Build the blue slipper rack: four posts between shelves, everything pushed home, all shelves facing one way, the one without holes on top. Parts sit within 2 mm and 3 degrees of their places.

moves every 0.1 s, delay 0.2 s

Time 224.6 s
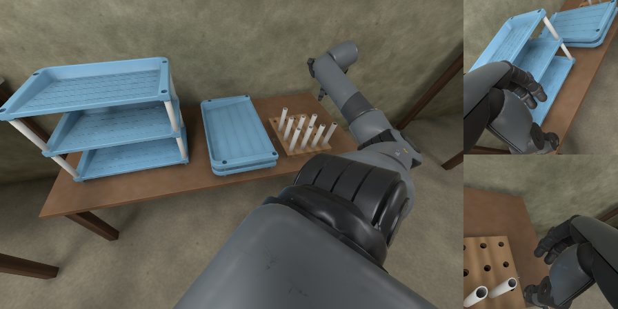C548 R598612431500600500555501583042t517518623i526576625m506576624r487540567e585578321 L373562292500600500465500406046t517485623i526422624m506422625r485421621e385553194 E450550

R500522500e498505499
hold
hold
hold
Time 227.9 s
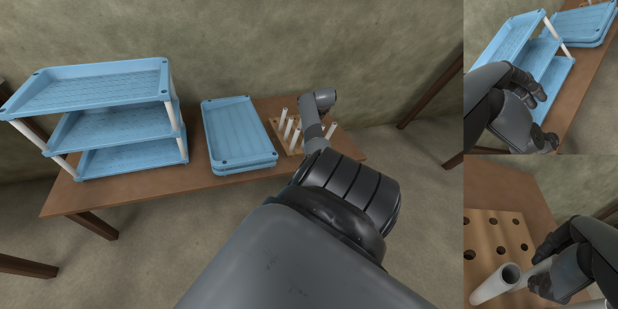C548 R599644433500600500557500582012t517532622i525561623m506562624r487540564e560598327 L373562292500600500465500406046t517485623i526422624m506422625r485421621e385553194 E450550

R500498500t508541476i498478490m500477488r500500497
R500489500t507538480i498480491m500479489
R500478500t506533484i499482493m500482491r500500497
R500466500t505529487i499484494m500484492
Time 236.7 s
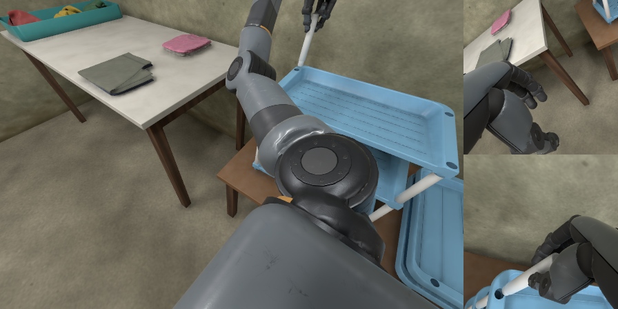C548 R563545431502600501585498553011t517533622i525560624m506562624r486543556e509550354 L374562292500600500465500406046t517485623i526422624m506422625r485421621e385553195 E450550

R501506499
R502505500
R502505500
R502506500
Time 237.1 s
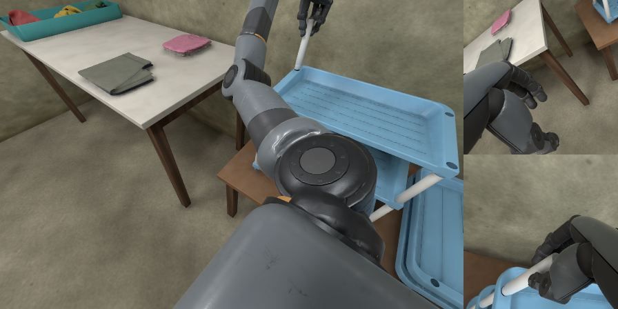C548 R562548431502600502585497553011t517533622i525560624m506562624r486543556e508553354 L374562292500600500465500406046t517485623i526422624m506422625r485421621e385553195 E450550

R501506500
hold
R500501500
hold
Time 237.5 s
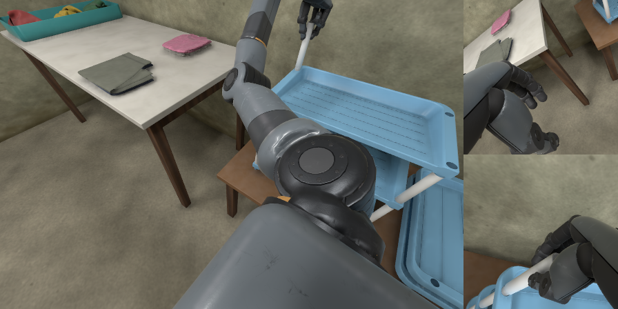C548 R562551431502600502585497553011t517533622i525560624m506562624r486543556e508555353 L374562292500600500465500406046t517485623i526422624m506422625r485421621e385553195 E450550

hold
R500502500t504525490i499485494m500485492
R501504500t501500500i500499500m500499500
R501505500t500499500i500501500m500501500
R500505500t500499500i500502500m500502500
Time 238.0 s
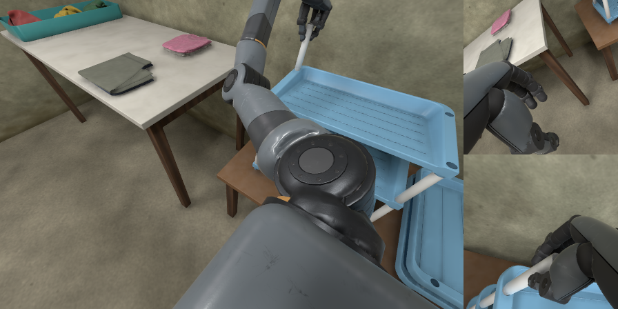C548 R562552431502600502585498553013t518532623i525561624m506562624r486543556e508555353 L374562292500600500465500406046t517485623i526422624m506422625r485421621e385553195 E450550

R500508500501500498500t500500499i500502500m500502500
R500511499502500496500t500499500i500502500m500502500
R501515499504500494500t500492500i501509500m500509500r500499504
R501517500504500492500t499485501i501513500m500513500r500498506
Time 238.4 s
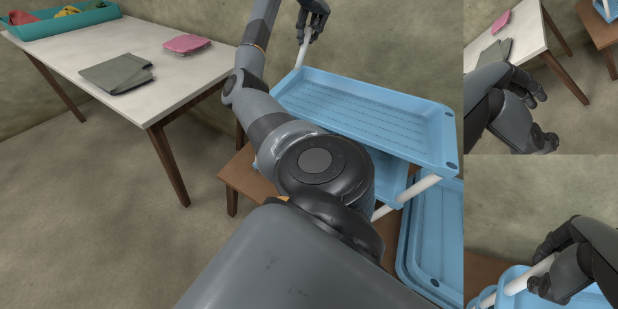C548 R563555431505600503585494553018t518530622i525564625m506565625r486543556e507560352 L374562292500600500465500406046t517485623i526422624m506422625r485421621e385553195 E450550

R500517500504500493500t499489501i501510500m500510500r500498507
R500514500503500495500m500504500r500499505
R501513500t500499500r500500504
R501513500r500500503
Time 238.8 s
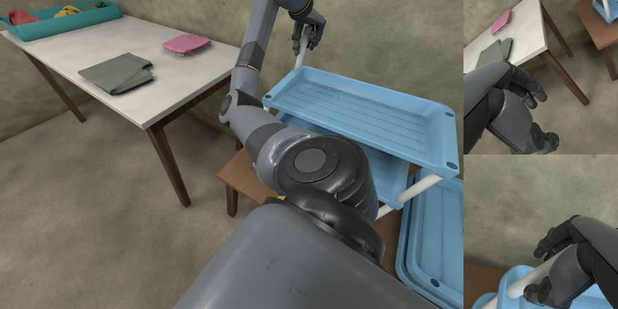C548 R563562431514599509584483552042t517517624i526576625m506577625r487540564e505570349 L374562292500600500465500406046t517485623i526422624m506422625r485421621e385553195 E450550

R500516500
R499519502
R499520503
hold
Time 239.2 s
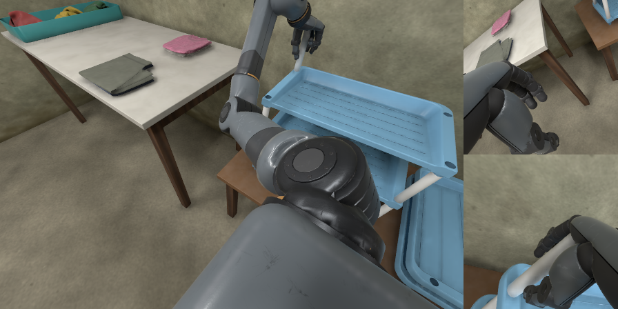C548 R564563432516598511584481551042t517517623i526576625m506576625r487540567e505573349 L374562293500600500465500406046t517485623i526422624m506422625r485421621e385553196 E450550

hold
R500507503
R500493502
R500476501498499502500
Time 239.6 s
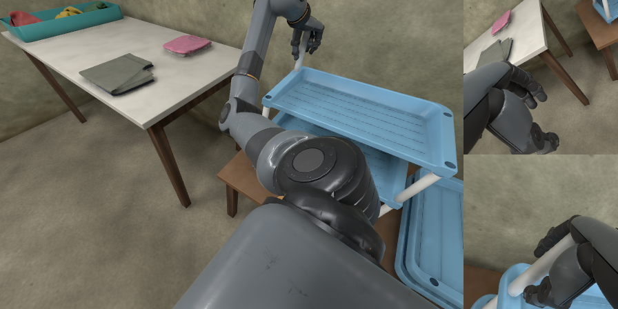C548 R563563432515598510584482552042t517517623i526576625m506576625r487540567e505572349 L374562293500600500465500406046t517485623i526422624m506422625r485421621e385553196 E450550

R500459499498500503500e501463512
R500450498497500505500
R499449500497500507500
R501450501496500507500
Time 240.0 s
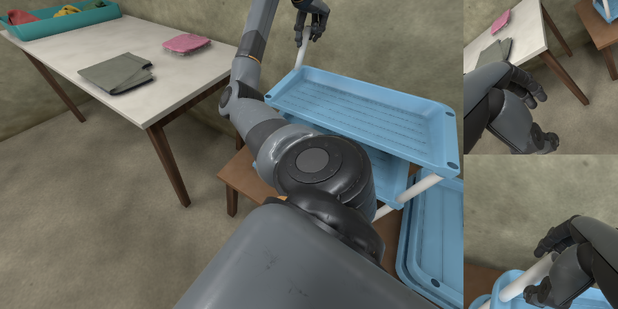C548 R563548431511599506584488553042t517517623i526576625m506576625r487540567e506558353 L374562292500600500465500406046t517485623i526422624m506422625r485421621e385553195 E450550

R504453499496500507500
R512458488497499505500
R521464478499499503500
R527473471
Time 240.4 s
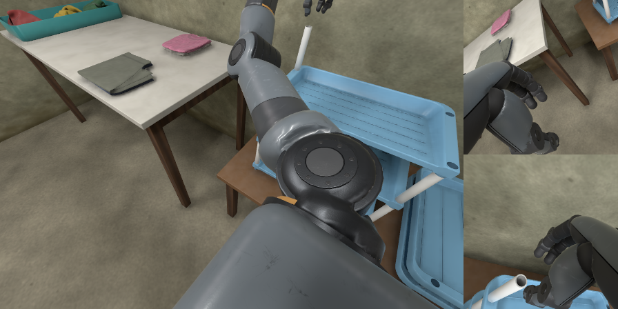C548 R565528429501600500585499553042t517517623i526576625m506576625r487540567e512537355 L374562292500600500465500406046t517485623i526422624m506422625r485421621e385553195 E450550

R529481469
R527489472
R522494477
R512498486
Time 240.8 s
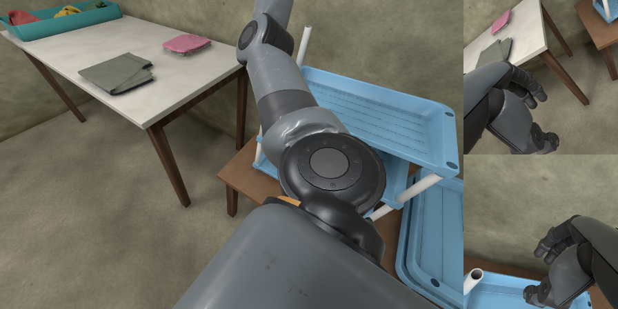C548 R576519416500600501584500554042t517517623i526576625m506576625r487540567e516533355 L374562292500600500465500406046t517485623i526422624m506422625r485421621e385553195 E450550

R504500495499500500500
hold
hold
hold
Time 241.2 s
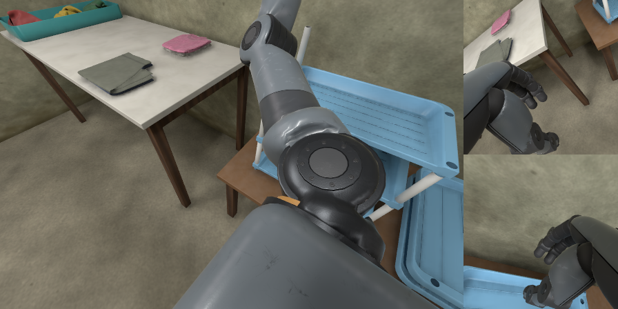C548 R580519413500600500584500554042t517517623i526576625m506576625r487540567e517533355 L374562292500600500465500406046t517485623i526422624m506422625r485421621e385553195 E450550

B496500498
B489500495
B481500492
B474500488
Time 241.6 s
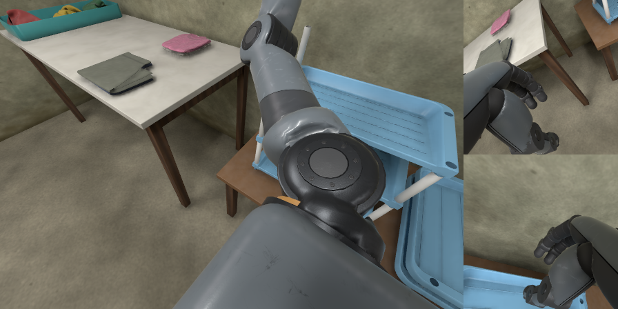C549 R580519413500600500584500554042t517517623i526576625m506576625r487540567e518533355 L374562292500600500465500406046t517485623i526422624m506422625r485421621e385553194 E450550

B467501484
B460501481
B453501480
B448501480
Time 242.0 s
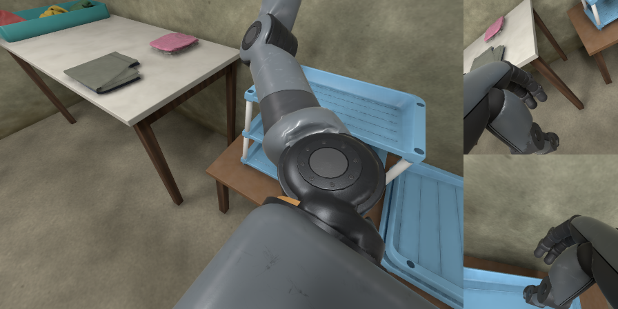C548 R580519413500600500584500554042t517517623i526576625m506576625r487540567e518533355 L374562292500600500465500407046t517485623i526422624m506422625r485421621e385553194 E450550

L501499499 B443501476
B438501474
R502500499 B434502472
B432502470
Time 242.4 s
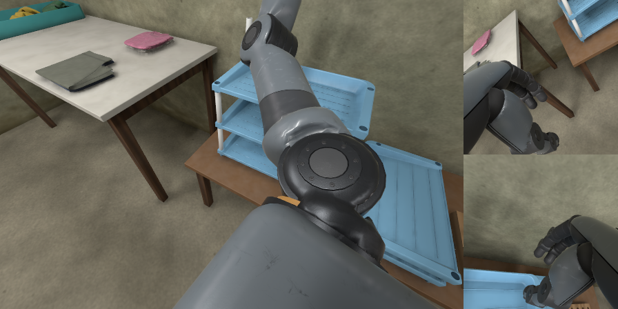C548 R580519413500600500584500554042t517517623i526576625m506576625r487540567e518533355 L374562293500600500465500407046t517485623i526422624m506422625r485421621e385553195 E450550

L501499499 B430502470
B429502471
B428502470
B428502470
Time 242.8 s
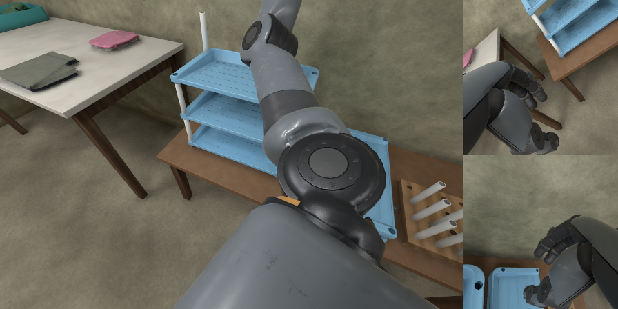C548 R580519413500600500584500554042t517517623i526576625m506576625r487540567e518534355 L374562293500600500465500406046t517485623i526422624m506422625r485421621e385553195 E450550

B430502471
B432502472
B436502473
B439502475
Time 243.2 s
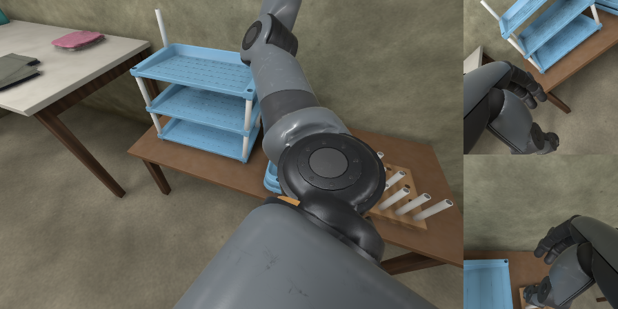C548 R580519413500600500584500554042t517517623i526576625m506576625r487540567e517534355 L374562293500600500465500406046t517485623i526422624m506422625r485421621e384553195 E450550

B444501477
B449501480
B455501482
R497500501 B461501483
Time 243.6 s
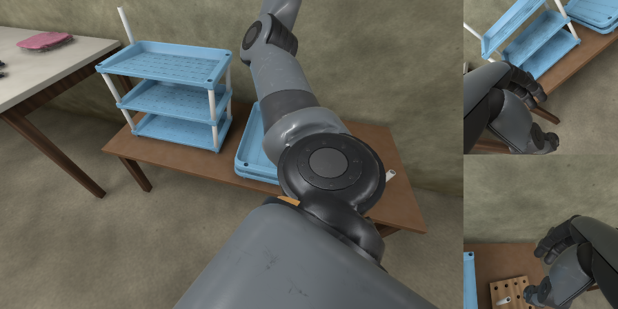C548 R580519413500600500584500554042t517517623i526576625m506576625r487540567e517534355 L373561293500600500465500406046t517485623i526422624m506422625r485421621e384553195 E450550

L499501500 B468501486
B475501490
B483500494
B491500498
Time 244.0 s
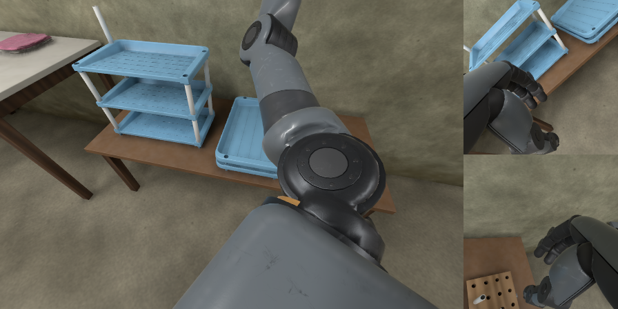C548 R579519413500600500584500554042t517517623i526576625m506576625r487540567e517534355 L373562292500600500465500406046t517485623i526422624m506422625r485421621e384553195 E450550

hold
hold
R499500501
hold
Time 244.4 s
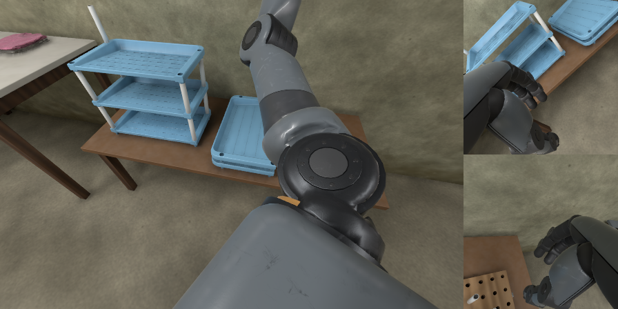C548 R580519413500600500584500554042t517517623i526576625m506576625r487540567e518534355 L374562292500600500465500406046t517485623i526422624m506422625r485421621e385553195 E450550

hold
hold
hold
hold
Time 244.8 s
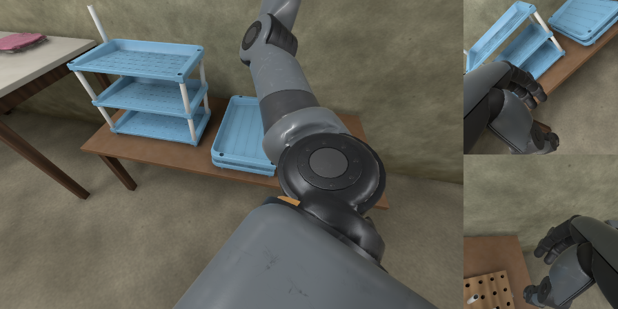C548 R579519413500600500584500554042t517517623i526576625m506576625r487540567e517533355 L374562292500600500465500406046t517485623i526422624m506422625r485421621e385553195 E450550

hold
hold
R510502488
R522504477
R531508468
